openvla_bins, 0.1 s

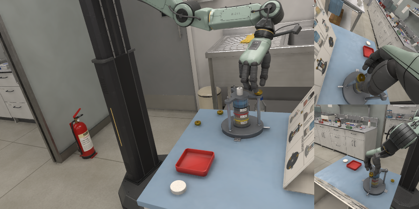R 368 -73 912, 19 90 40, -79 38 -47, 36, tips 19 28 149, 31 84 150, 8 83 150, -14 48 79. Base. Camera 562, -19 -90 -40

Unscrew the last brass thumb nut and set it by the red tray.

130 132 130 128 128 128 81 128 128 128 128 128 128 128 128 128 128 128 128 128 128 128
